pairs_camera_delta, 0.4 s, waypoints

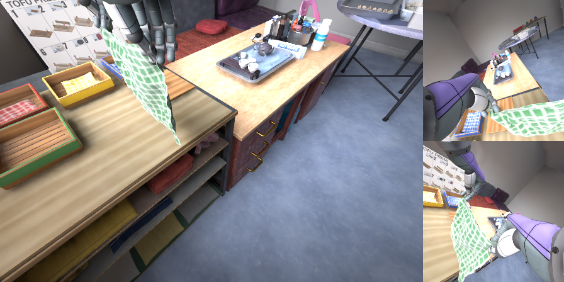R -92 -137 294, 6 51 86, 13 -86 50, 0, tips 16 46 123, 22 53 127, 5 45 124, -12 47 122. L -219 -242 379, 15 54 83, -47 78 -42, 0, tips 7 -58 120, 20 -39 120, 1 -60 131, -13 -47 121. Base. Head 0 50. Camera 436, 0 -64 -77

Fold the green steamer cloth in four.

R: position x=-35 y=+28 z=-17 rotation rx=-0.1 ry=+0.0 rz=+0.1 thumb thumb_x=+6 thumb_y=+39 thumb_z=-25 index index_x=-4 index_y=-29 index_z=-15 middle middle_x=+1 middle_y=-11 middle_z=-7 ring ring_x=+0 ring_y=+0 ring_z=+0 | L: position x=-36 y=+24 z=-17 rotation rx=+0.0 ry=-0.2 rz=+0.1 thumb thumb_x=+13 thumb_y=-30 thumb_z=-20 index index_x=-1 index_y=+11 index_z=-6 middle middle_x=+4 middle_y=+26 middle_z=-14 ring ring_x=+0 ring_y=-1 ring_z=+0 | base forward=+0 left=+0 turn_left=+0.0 | head pan=-0.1 tilt=+0.0
